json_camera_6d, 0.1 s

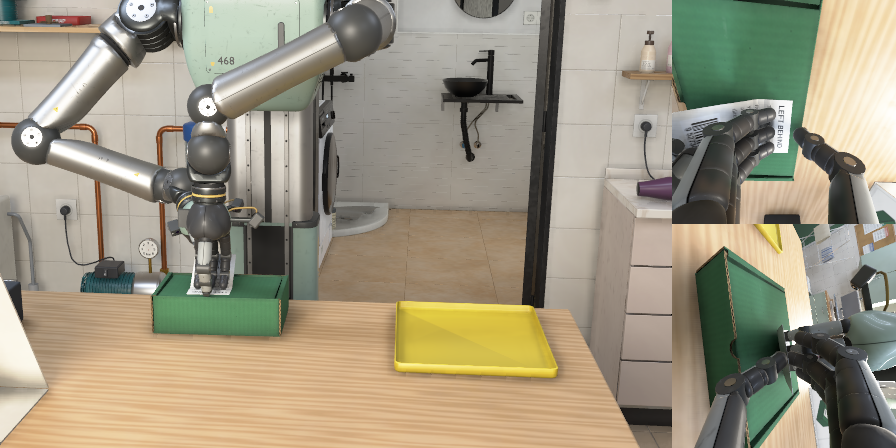R -227 62 1683, 37 59 -71, -8 -74 -66, 0, tips 0 -5 142, 23 21 147, 0 9 144, -23 21 147. L -226 104 1602, -3 98 20, -4 20 -98, 20, tips 0 20 145, 23 -18 146, 0 -18 146, -23 -18 147. Base. Camera 595, 1 -97 -25
{"right": {"position": [-0.227, 0.062, 1.683], "rotation": [0.925, -0.304, 0.228, -0.081, -0.744, -0.663], "gripper": 0.000, "thumb": [0.000, -0.005, 0.142], "index": [0.023, 0.021, 0.147], "middle": [0.000, 0.009, 0.144], "ring": [-0.023, 0.021, 0.147]}, "left": {"position": [-0.226, 0.104, 1.602], "rotation": [0.999, 0.038, -0.036, -0.043, 0.202, -0.978], "gripper": 0.020, "thumb": [0.000, 0.020, 0.145], "index": [0.023, -0.018, 0.146], "middle": [0.000, -0.018, 0.146], "ring": [-0.023, -0.018, 0.147]}, "base": [0.000, 0.000, 0.000]}

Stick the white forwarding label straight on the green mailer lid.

{"right": {"position": [-0.227, 0.062, 1.683], "rotation": [0.925, -0.304, 0.228, -0.081, -0.744, -0.663], "gripper": 0.000, "thumb": [0.000, 0.000, 0.140], "index": [0.023, 0.020, 0.147], "middle": [0.000, 0.002, 0.141], "ring": [-0.023, 0.020, 0.146]}, "left": {"position": [-0.225, 0.116, 1.606], "rotation": [0.999, 0.039, -0.036, -0.043, 0.201, -0.979], "gripper": 0.021, "thumb": [0.000, 0.020, 0.144], "index": [0.023, -0.018, 0.146], "middle": [0.000, -0.018, 0.146], "ring": [-0.023, -0.018, 0.147]}, "base": [0.000, 0.000, 0.000]}
